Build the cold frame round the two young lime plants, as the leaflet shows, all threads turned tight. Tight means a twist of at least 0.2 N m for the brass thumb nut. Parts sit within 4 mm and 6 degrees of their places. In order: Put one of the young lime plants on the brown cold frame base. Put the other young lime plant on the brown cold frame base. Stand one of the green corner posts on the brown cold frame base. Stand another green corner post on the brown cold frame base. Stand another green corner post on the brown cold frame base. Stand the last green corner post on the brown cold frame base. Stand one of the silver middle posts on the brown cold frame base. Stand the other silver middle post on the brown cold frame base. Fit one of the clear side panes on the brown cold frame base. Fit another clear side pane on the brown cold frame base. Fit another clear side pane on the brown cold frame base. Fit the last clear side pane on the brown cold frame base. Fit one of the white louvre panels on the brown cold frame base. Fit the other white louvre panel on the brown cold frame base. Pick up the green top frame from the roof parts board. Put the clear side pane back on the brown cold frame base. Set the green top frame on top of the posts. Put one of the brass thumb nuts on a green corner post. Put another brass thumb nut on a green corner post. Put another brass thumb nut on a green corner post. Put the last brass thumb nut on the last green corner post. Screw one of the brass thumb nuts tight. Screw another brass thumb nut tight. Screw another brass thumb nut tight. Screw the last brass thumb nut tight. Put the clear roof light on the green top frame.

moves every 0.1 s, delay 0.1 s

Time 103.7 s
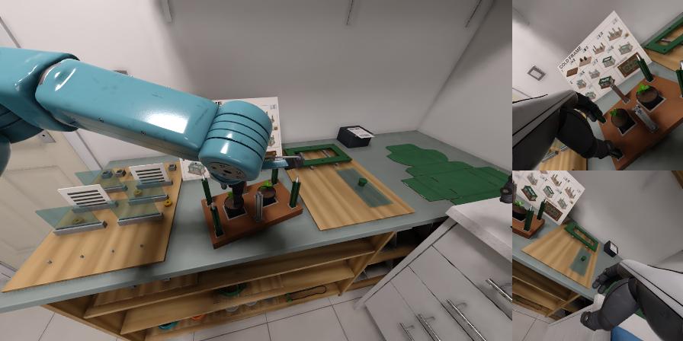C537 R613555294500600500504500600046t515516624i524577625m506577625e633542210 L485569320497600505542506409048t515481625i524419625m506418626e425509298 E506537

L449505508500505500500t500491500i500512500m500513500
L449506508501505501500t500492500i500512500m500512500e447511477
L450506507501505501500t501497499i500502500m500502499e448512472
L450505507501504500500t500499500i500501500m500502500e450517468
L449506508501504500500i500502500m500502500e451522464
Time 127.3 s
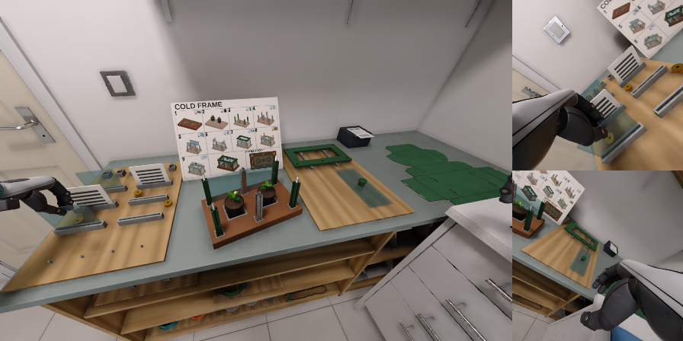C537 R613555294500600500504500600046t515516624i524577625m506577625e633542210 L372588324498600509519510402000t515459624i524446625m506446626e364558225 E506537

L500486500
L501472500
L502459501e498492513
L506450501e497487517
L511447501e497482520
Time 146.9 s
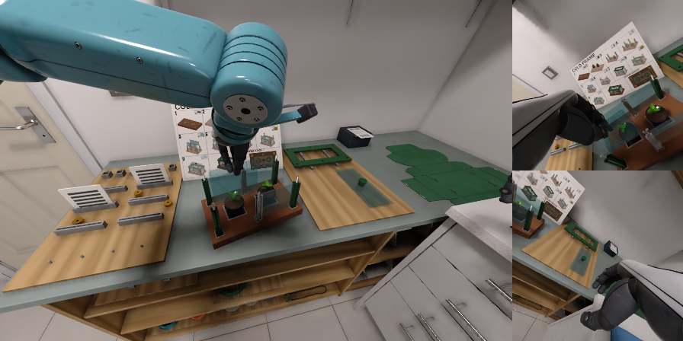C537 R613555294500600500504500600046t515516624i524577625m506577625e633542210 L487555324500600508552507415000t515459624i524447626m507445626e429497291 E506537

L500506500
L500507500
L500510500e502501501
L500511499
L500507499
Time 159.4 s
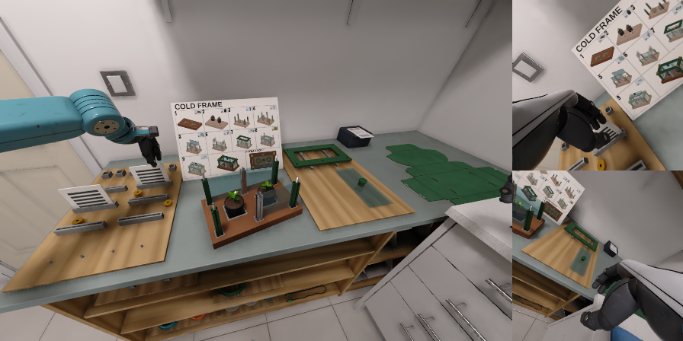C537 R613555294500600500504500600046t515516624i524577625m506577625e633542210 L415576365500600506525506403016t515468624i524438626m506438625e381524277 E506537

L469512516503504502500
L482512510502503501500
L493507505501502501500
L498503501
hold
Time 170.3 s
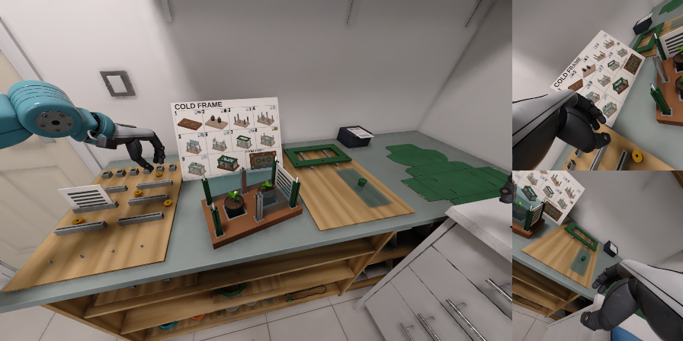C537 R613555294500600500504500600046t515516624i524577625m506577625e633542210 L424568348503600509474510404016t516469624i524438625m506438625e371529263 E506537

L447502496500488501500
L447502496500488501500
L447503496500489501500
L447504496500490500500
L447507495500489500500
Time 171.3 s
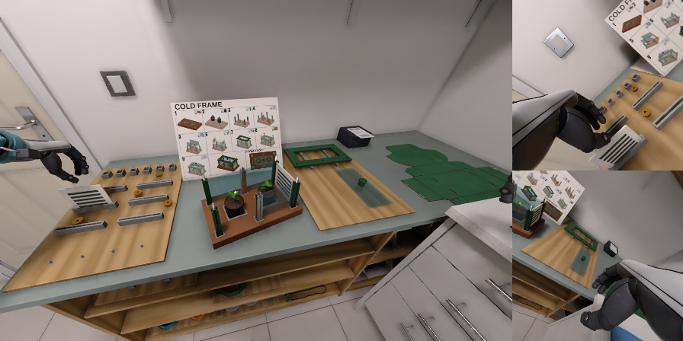C537 R613555294500600500504500600046t515516624i524577625m506577625e633542210 L373575344499600509515509402016t516469624i524438625m506438625e364542244 E506537

L497511500
hold
hold
hold
hold
hold
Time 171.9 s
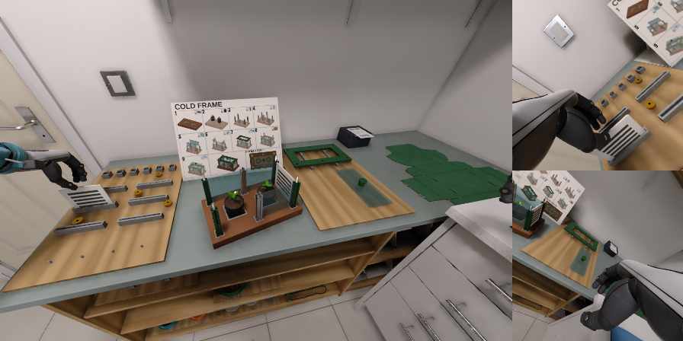C537 R613555294500600500504500600046t515516624i524577625m506577625e633542210 L368581343498600509519510402016t516469624i524438625m506438625e363543243 E506537

L501499501
hold
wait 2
L500507500
L500513499t499497500i500502500m500502500
L500516499t499495500i500504500m500504500
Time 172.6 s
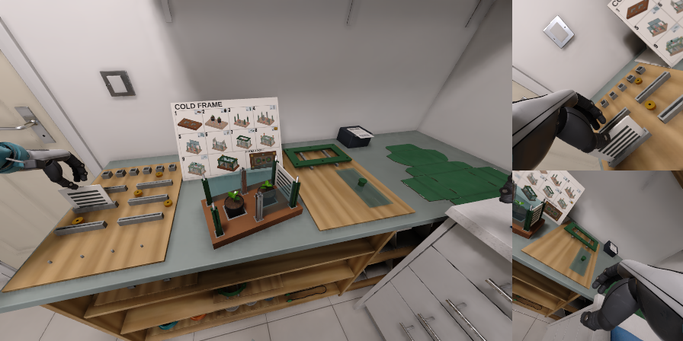C537 R613555294500600500504500600046t515516624i524577625m506577625e633542210 L368582344498600509519510402016t516469624i524438625m506438625e364543244 E506537

L500514499
L500509500t500495500i500504500m500504500
Lt500495500i500504500m500504500
Lt500495500i500504500m500504500
Lt500495500i500504500m500504500
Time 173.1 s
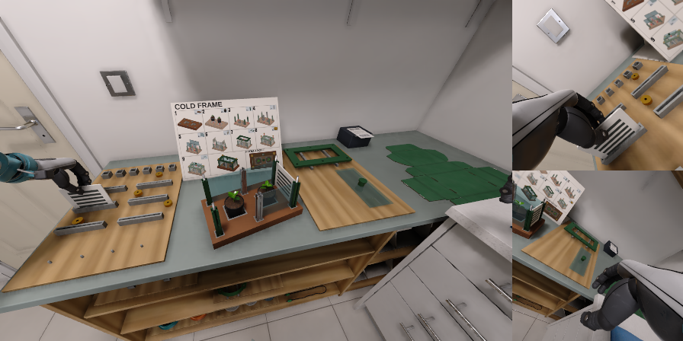C537 R613555294500600500504500600046t515516624i524577625m506577625e633542210 L369587343498600509519510402004t515462625i524443625m506444625e363543243 E506537

Lt500500499i499505500m500499500
Lt501495498i499501499m500501499
Lt501489496i499503498m500504498
Lt502483494i498505497m499507497
Lt502484494i498507497
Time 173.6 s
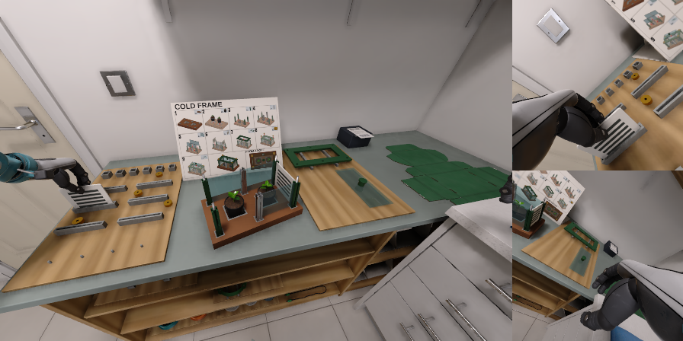C537 R613555294500600500504500600046t515516624i524577625m506577625e633542210 L368587343498600509519510402000t515460624i524445625m507445625e363543243 E506537

L500495500m499507496
L500486500
L501474500
L503462500m500507497
L512461499500504500500
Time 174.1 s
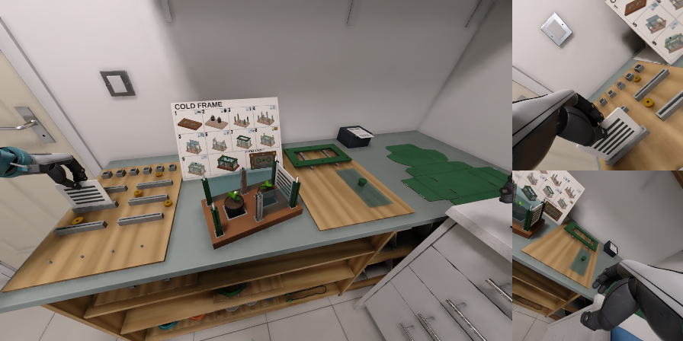C537 R613555294500600500504500600046t515516624i524577625m506577625e633542210 L369582343498600509519510402000t515459624i523445625m506446625e364543243 E506537

L526470497500510500500
L537479495500515500500
L544484494500518500500
L547486494500519500500
L548486495499519499500
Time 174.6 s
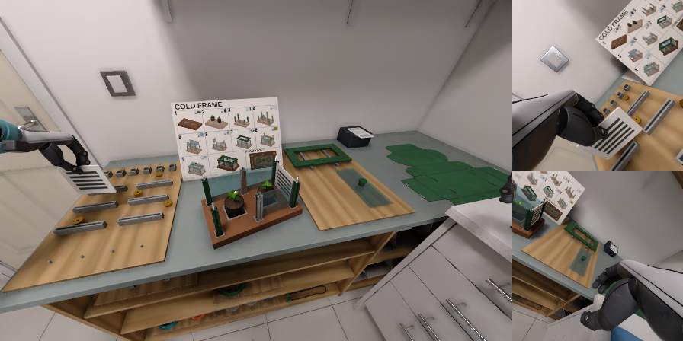C537 R613555294500600500504500600046t515516624i524577625m506577625e633542210 L383567341499599510500510401000t515459624i523446625m506446625e364541245 E506537

L548486495499519499500
L548487494500519500500
L548486494500519500500
L549486494500519499500e506486515
Re500498498 L548486494500519499500t501486495e507484517
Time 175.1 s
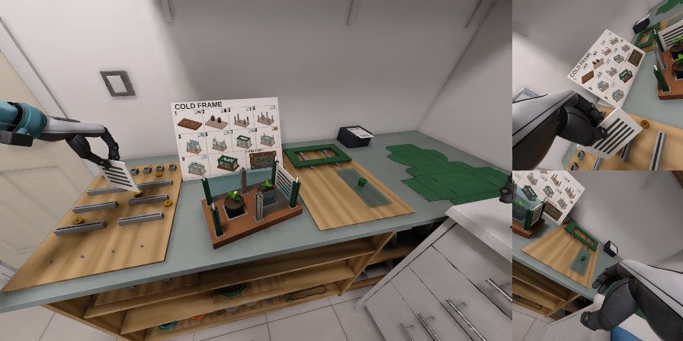C537 R613555294500600500504500600046t515516624i524577625m506577625e633542210 L408560338503600509466509406000t515459624i523446625m506446625e366537251 E506537

L548486494500519500500e510482519
L548487495500519500500
L548486495500519499500
L548486494499518499500
L550487493499516499500
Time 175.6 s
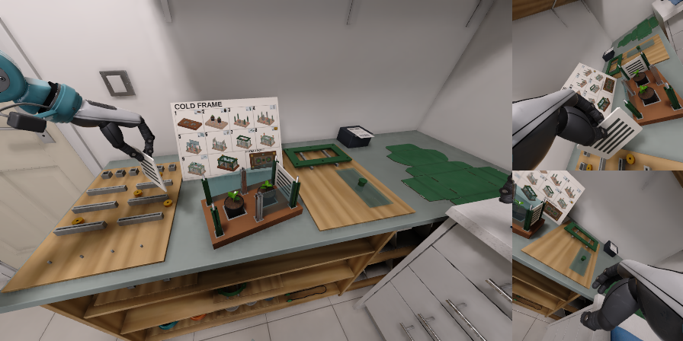C538 R613555294500600500504500600046t515516624i524577625m506577625e633542210 L434553335506600508436510424000t515459624i523446625m506446625e370528261 E506537

L551488494500515499500
L550490494500516500500e521482524
L544495495500518500500
L536500496500519499500
L525506497500515499500
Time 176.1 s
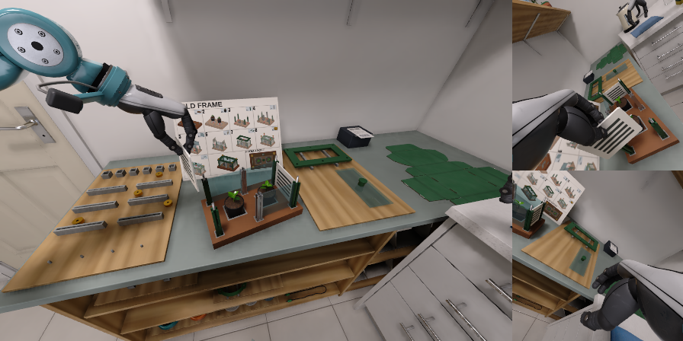C537 R613555294500600500504500600046t515516624i524577625m506577625e633542210 L458547332507600505418509444000t515459624i523446625m506446625e381519275 E506537

L515510498500508499500
L507510499
L503506500500501500500
hold
hold
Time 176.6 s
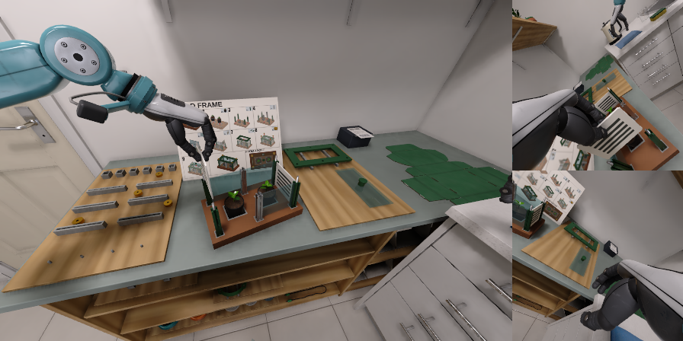C537 R613555294500600500504500600046t515516624i524577625m506577625e633542210 L468551331509600504409510459000t515459624i523446625m506446625e385521280 E506537

hold
L498501499502500500500
L497503499
L498508499502500500500
L499513499
L500512500t501486495i499506498m499508496
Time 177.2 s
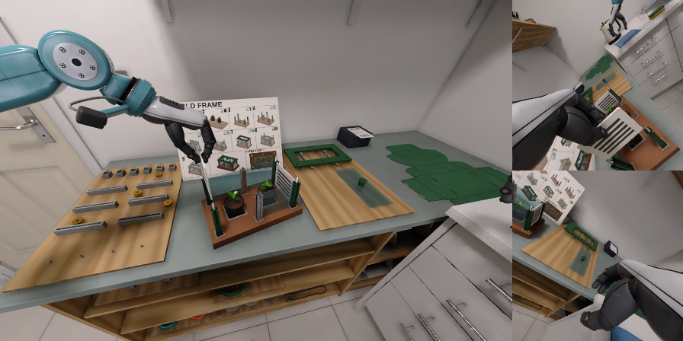C537 R613555294500600500504500600046t515516624i524577625m506577625e633542210 L467552331509599506409510460000t515459624i523446625m506446625e384522279 E506537

L500509500
L500507500
L500507500
L500509500
L500511500
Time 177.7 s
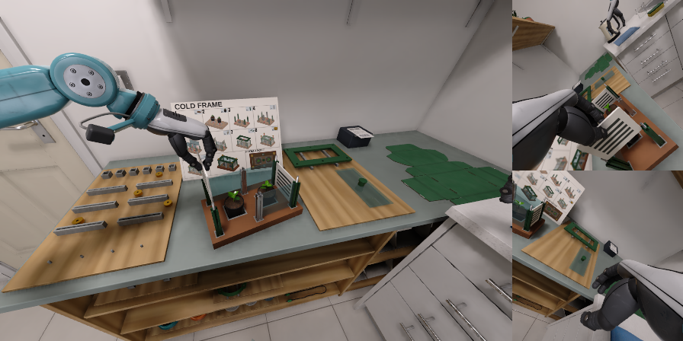C537 R613555294500600500504500600046t515516624i524577625m506577625e633542210 L467557331509599506409511460000t515459624i524445625m506446625e383524279 E506537

L500507500
L500502500
hold
hold
L499507500e500499499
L500515500
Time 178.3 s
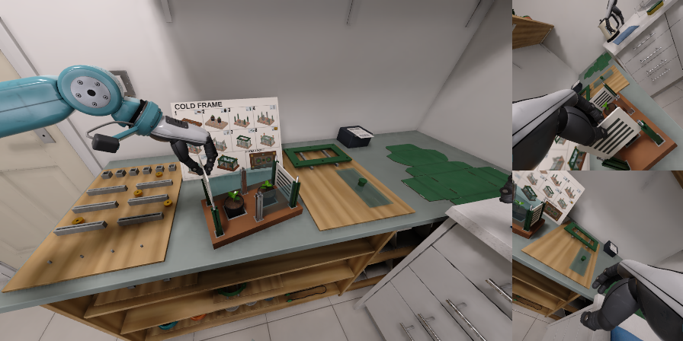C537 R613555294500600500504500600046t515516624i524577625m506577625e633542210 L467560330509599506409510460000t515459624i524445625m506446625e382525279 E506537

L500526500
L500533500
L500536500
L500535500
L500528500e498507500
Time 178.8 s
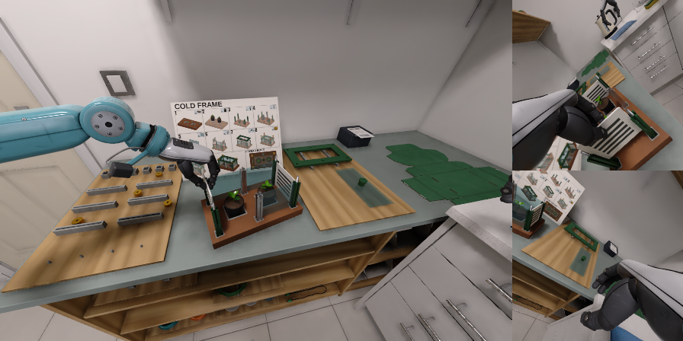C537 R613555294500600500504500600046t515516624i524577625m506577625e633542210 L467574330509599506409510460000t515459624i524445625m506446625e381529279 E506537

L500518500
L500508499
hold
hold
hold
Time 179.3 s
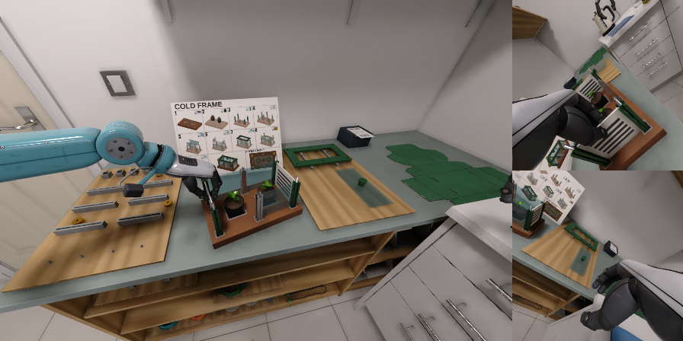C537 R613555294500600500504500600046t515516624i524577625m506577625e633542210 L467583330509599506409510460000t515459624i524445625m506446625e381532279 E506537

hold
E500508
Lt500486495 E500532
E500564
E500591
E500601
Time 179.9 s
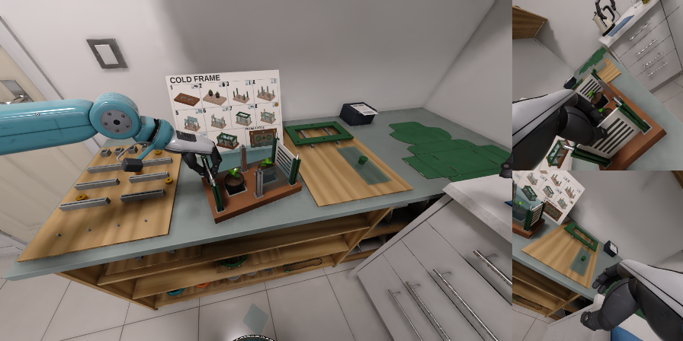C547 R613551296500600500504500600046t515516624i524577625m506577625e633539212 L467579332509599506409510460000t514459624i524445625m506446625e381528281 E506547

E500591
E500562
hold
hold
hold
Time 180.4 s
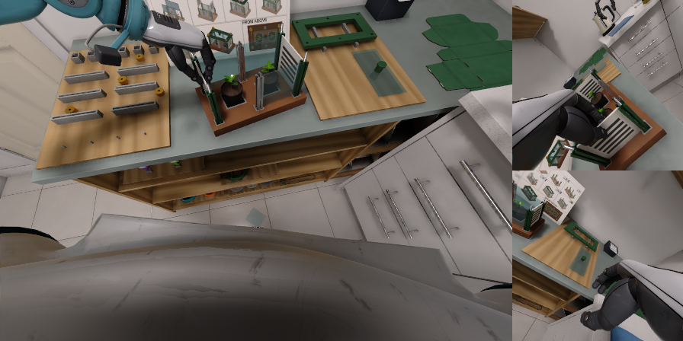C569 R613545302500600500504500600046t515516624i524577625m506577625e633532218 L467572338509599506409510460000t514459624i524445625m506446625e381521287 E506568

hold
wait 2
L500499500t500489496m500507497
Lt500495498i500502499m500503498
L500498501t500501500i500499500m500499500
L500497501
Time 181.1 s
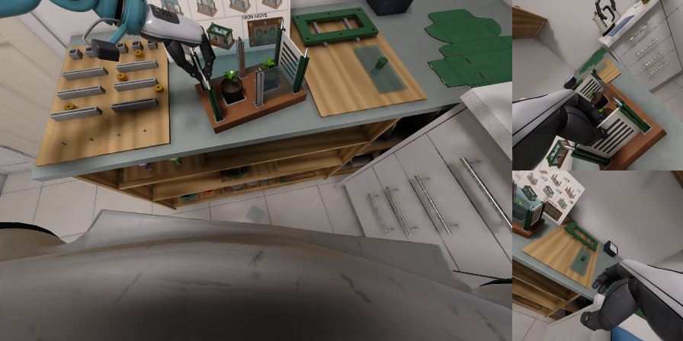C569 R613544302500600500504500600046t515516624i524577625m506577625e633532218 L467572338509599506409510460000t514459624i524445625m506446625e381521287 E506569

L500489500i500499500m500499500
L499480499t500501500i500498500m500499500
L494469497499498500500t500504500i500496500m500496500
L486463495499495501500t500512500i500491500m500491500
L474464490498489501500t501512500i500490500m500490500
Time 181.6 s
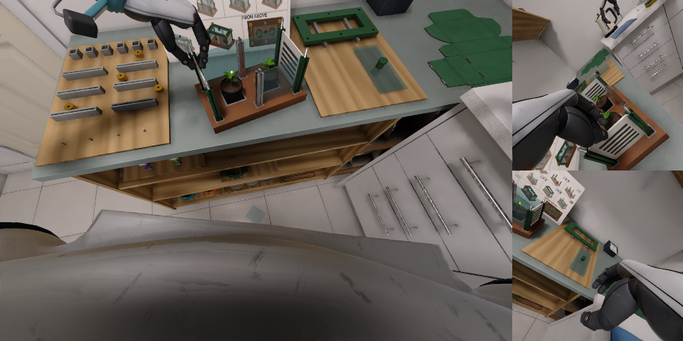C569 R613544302500600500504500600046t515516624i524577625m506577625e633532218 L465562338508599506410510458007t514463624i524441625m506441625e380519285 E506569

L464469485497485502500i500493500e481492469
L456475482497484502500
L453478481498485502500
L451482481497484503500
L452483481497483503500
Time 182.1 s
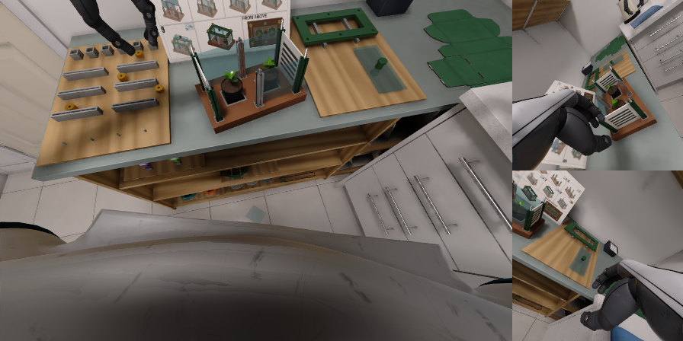C569 R613545302500600500504500600046t515516624i524577625m506577625e633532218 L444548329504600504424506435026t515473624i524433625m506433625e371518270 E506569

L455485482497485502500
L460487483498488502500
L471493489498491502500
L483499494498492502500
L493501498
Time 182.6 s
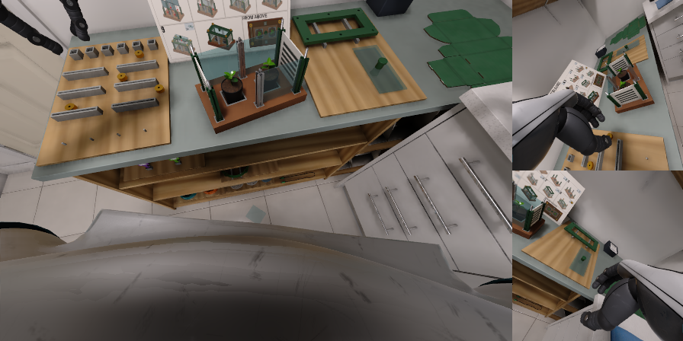C569 R613545302500600500504500600046t515516624i524577625m506577625e633532219 L425542321501600501440502420026t515474624i524433625m506433625e365526255 E506569

hold
hold
hold
B499496503
B494484512
B489470523
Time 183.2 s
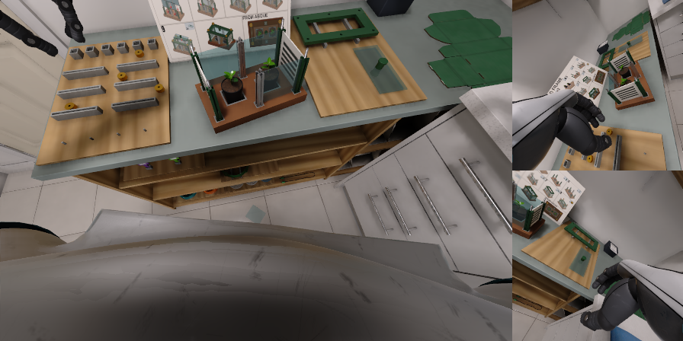C569 R613545302500600500504500600046t515516624i524577625m506577625e633532218 L423542321500600500443500418026t515474624i524433625m506433625e365526255 E506569

B486460530
B486459530
B489467524
B494483513
B500491508
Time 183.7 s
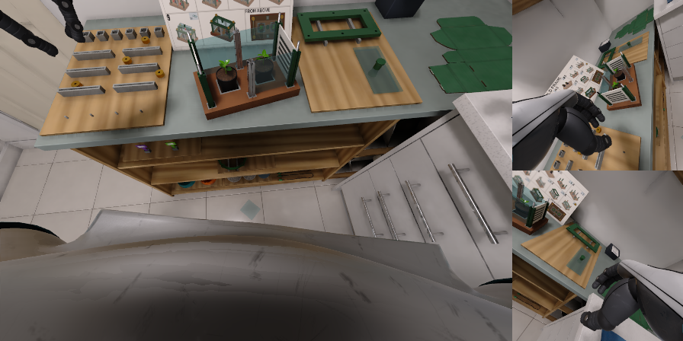C569 R613545302500600500504500600046t515516624i524577625m506577625e632532219 L423542321500600500443500418026t515474624i524433625m506433625e363526256 E506569

B505485514
B510471526
B513457536
B515448544
B516445547
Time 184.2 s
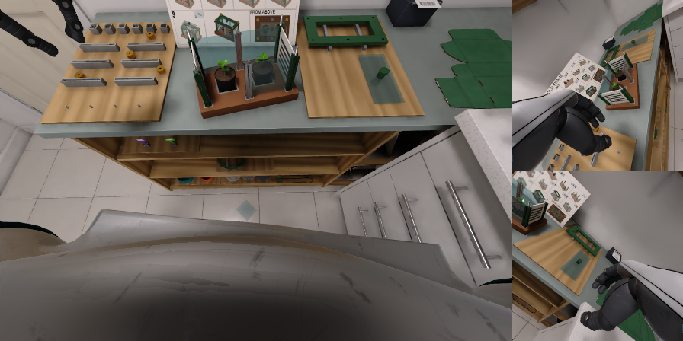C569 R613545302500600500504500600046t515516624i524577625m506577625e630532216 L423542321500600500443500418026t515474624i524433625m506433625e362526257 E506569

B516447546
B514453541
B511463533
B507476521
B503490510
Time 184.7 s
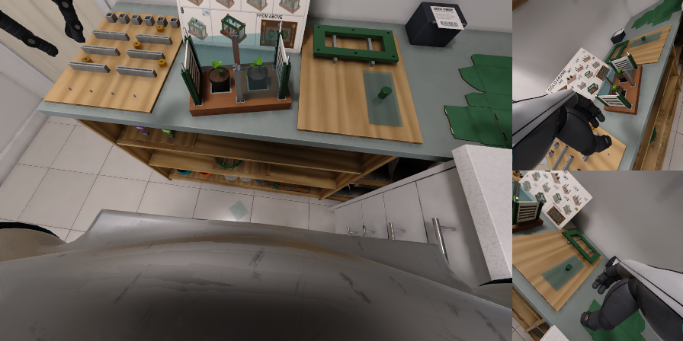C569 R613545302500600500504500600046t515516624i524577625m506577625e631532217 L423542321500600500443500418026t515474624i524433625m506433625e363526255 E506569

B503494509
B507488521
B514476537
B520466550
B524460560
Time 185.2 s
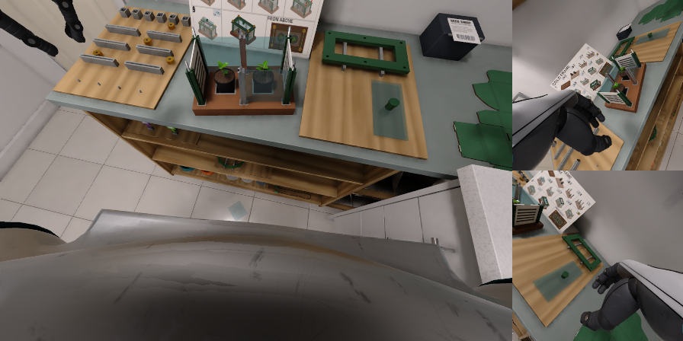C569 R613545302500600500504500600046t515516624i524577625m506577625e634532219 L423542321500600500443500418026t515474624i524433625m506433625e365526255 E506569

B526456568
B527455571
B526456569
B524459563
B521464555
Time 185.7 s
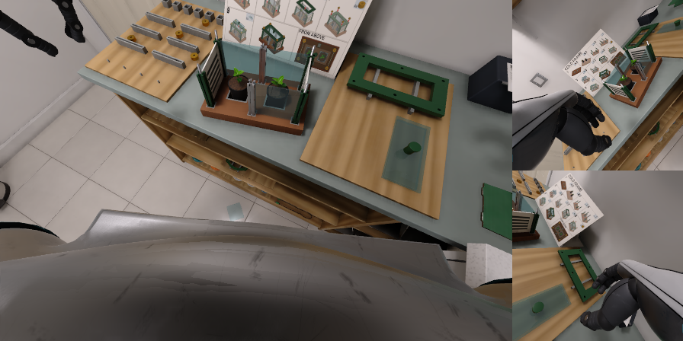C569 R613545302500600500504500600046t515516624i524577625m506577625e633532219 L423542321500600500443500418026t515474624i524433625m506433625e364526255 E506569

B517471544
B511481530
B505491515
hold
hold
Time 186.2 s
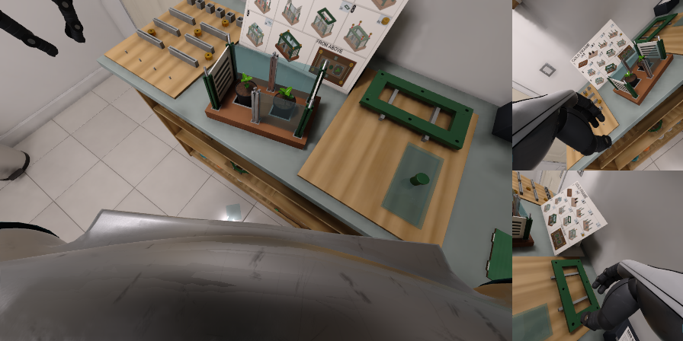C569 R613545302500600500504500600046t515516624i524577625m506577625e633532218 L423542321500600500443500418026t515474624i524433625m506433625e364526255 E506569

hold
hold
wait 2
E489491
E463473
E429448
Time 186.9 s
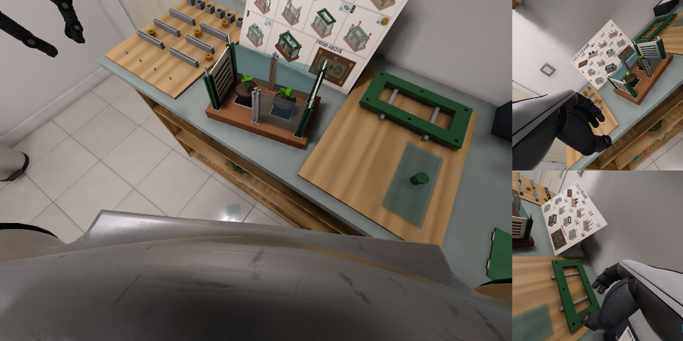C569 R612545303500600500503500600046t515516624i524577625m506577625e633532220 L422542320500600500443500418026t515474624i524433625m506433625e364526253 E505568

E398426
E379411
E375409
E389419
E418440
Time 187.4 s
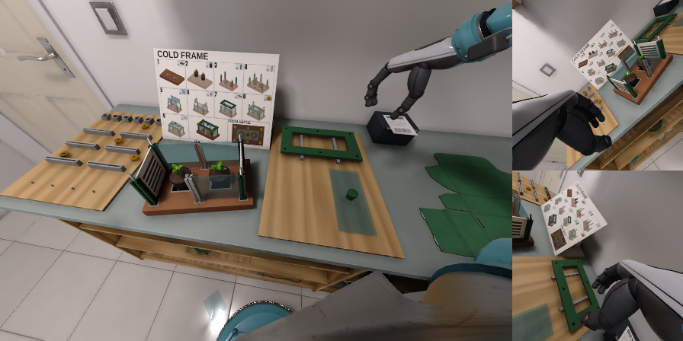C550 R572551340500600500460500592046t515516624i524577625m506577625e627538274 L393548274500600500484500401026t515474624i524433625m506433625e370532189 E480550

hold
hold
hold
hold
hold
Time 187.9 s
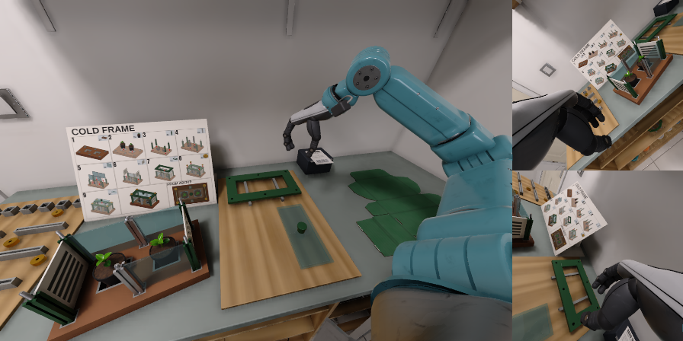C535 R530556356500600500431500572046t515516624i524577625m506577625e604543313 L385553232500600500519500402026t515474624i524433625m506433625e392537144 E459535

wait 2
R500501502500495500500t500498500i500501500m500501500
R501503506500489500500
R502513513500484500500i500501500m500501500
R502522519500482500500
R502527522500482500500
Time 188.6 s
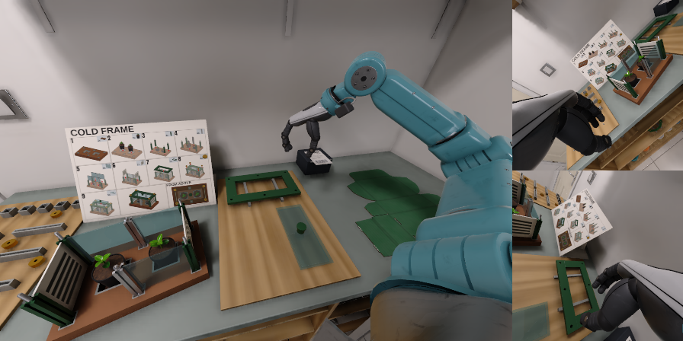C535 R529557358500600500423500564048t515515624i524578625m506578625e604544313 L385553232500600500520500402026t515474624i524433625m506433625e392537144 E459535

R502526522500482500500
R502525521500481500500
R503524520501481500500
R503524519501480500500
R502524519501480500500
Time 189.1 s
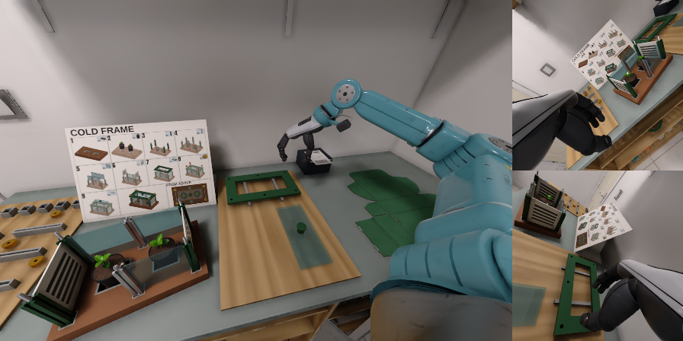C535 R531571369500600499406500535049t515515624i524578625m507579625e602543315 L385553232500600500520500402026t515474624i524433625m506433625e392537144 E459535

R502525520500480500500
R502525520500480500500
R502526518501480500500
R501527515501481500500
R501530513501486500500
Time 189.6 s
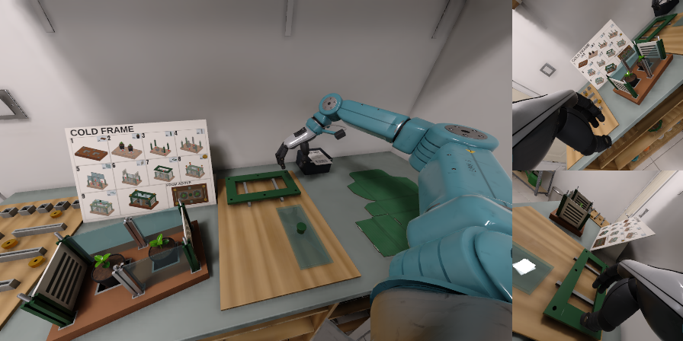C535 R532585380500600500400500495049t515515624i524578625m507579625e592540324 L385553232500600500520500402026t515474624i524433625m506433625e392537144 E459535

R501531510500491500500e482501512
R501528506500496499500
R500521503
R500513501
hold
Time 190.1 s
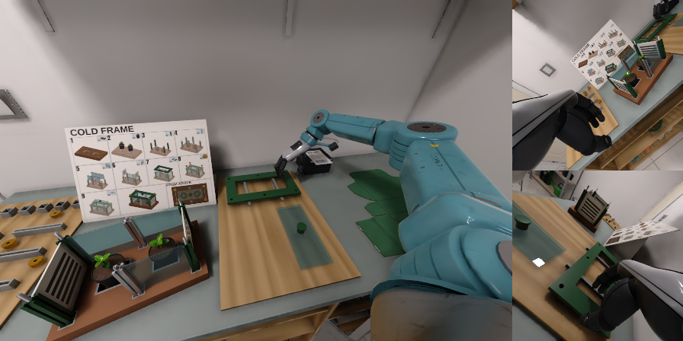C535 R532599384500600499402500481049t515515624i524578625m507579625e584541329 L385553232500600500520500402026t515474624i524433625m506433625e392537144 E459535

hold
hold
R500506500
R500512500t500503500i500497500m500497500
R500514500t500506500i500495500m500495500
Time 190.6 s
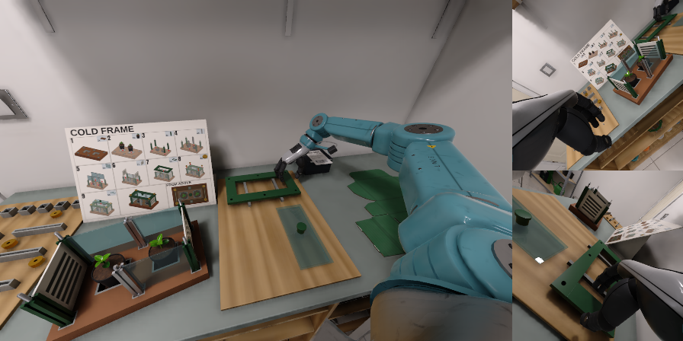C535 R532602384500600500402500481049t515515624i524578625m507578625e584542329 L385553232500600500520500402026t515474624i524433625m506433625e392537144 E459535

R500512500i500495500m500495500
R500507500t500505500i500495500m500495500
Rt500504500i500495500m500495500
Rt500504500i500495500m500495500
Rt500499500i500495500m500495500
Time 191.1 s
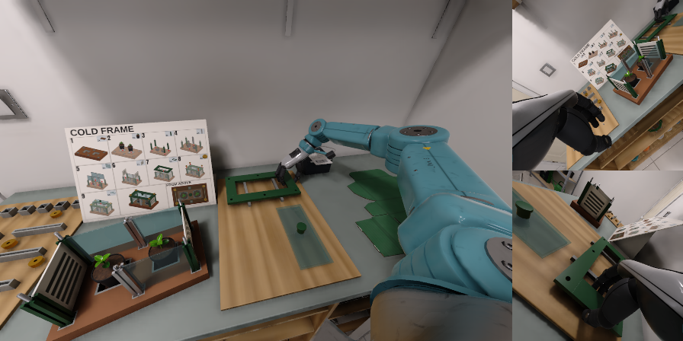C535 R532606384500600500402500481035t515521625i524570626m506570626e583543330 L385553232500600500520500402026t515474624i524433625m506433625e392537144 E459535

Rt501512498i499495499m500495498
Rt502526493i499489497m499490496
Rt504537487i498485495m499486494
Rt503534488m499485494
Rt504535487i498482494m499483493
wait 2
R500494500
R500487500
